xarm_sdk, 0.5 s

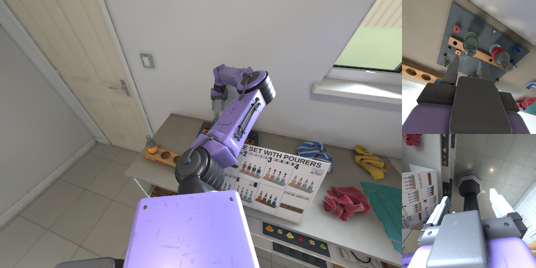R 484 -72 433, 0 0 -100, 0 -100 0, 94. L 222 767 217, 0 -2 -100, 99 -12 0, 46. Base. Head 85 46. Camera 57 81 703, 6 69 -72, 100 -9 0
right.set_servo_cartesian([483.5, -72.4, 432.7, -180.0, 0.0, -0.1])
right.set_gripper_position(850)
left.set_servo_cartesian([222.3, 767.2, 217.1, -179.9, 1.0, 83.4])
left.set_gripper_position(412)
base.move(0.0, 0.0, 0.0)
head.move(84.9, 45.7)

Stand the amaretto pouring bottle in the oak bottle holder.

right.set_servo_cartesian([483.4, -72.8, 432.7, -180.0, 0.0, -0.1])
left.set_servo_cartesian([229.1, 778.0, 196.6, -180.3, 0.0, 82.6])
base.move(0.1, 0.0, 0.0)
head.move(84.8, 45.7)
